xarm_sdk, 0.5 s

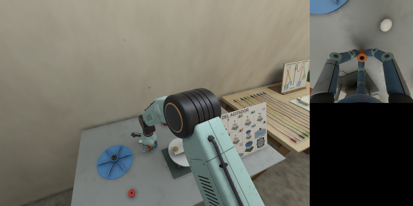R 492 184 31, 1 0 -100, 73 -69 1, 19, tips 0 -16 146, 16 10 146, -15 9 146. Base. Camera 59 200 721, 79 -9 -61, -12 -99 0
arm.set_servo_cartesian([492.3, 183.7, 31.2, 179.4, -0.2, 46.7])
arm.set_gripper_position(111)
arm.move_thumb(0.0, -15.8, 145.8)
arm.move_index(15.8, 9.6, 145.7)
arm.move_middle(-15.3, 8.6, 145.7)
base.move(0.0, 0.0, 0.0)

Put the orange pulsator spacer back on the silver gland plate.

arm.set_servo_cartesian([482.0, 155.4, 119.8, 179.8, -0.2, 63.6])
arm.set_gripper_position(23)
arm.move_thumb(0.0, 1.0, 136.9)
arm.move_index(-5.1, -3.5, 132.7)
arm.move_middle(5.7, -3.4, 132.7)
